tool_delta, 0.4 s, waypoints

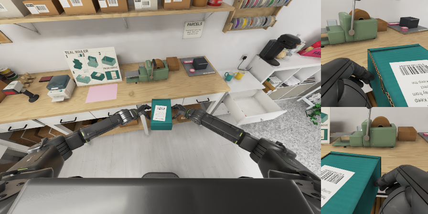R 83 618 392, -67 74 3, 4 0 100, 76, tips 12 -3 104, 18 84 106, 3 86 105, -10 86 102, -23 84 88. L -70 619 391, 67 75 4, 6 0 -100, 77, tips 7 5 104, 15 -84 106, 3 -85 105, -11 -86 102, -23 -85 87. Base. Head 0 54. Camera 1585, 0 81 58, 100 0 0

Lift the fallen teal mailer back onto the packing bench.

R504499501500500499501t505500501i504503497m500500500r500500500l500501499 L503502500500501500501t506501500i503500500m500500500r500500500l500501501 B503497501
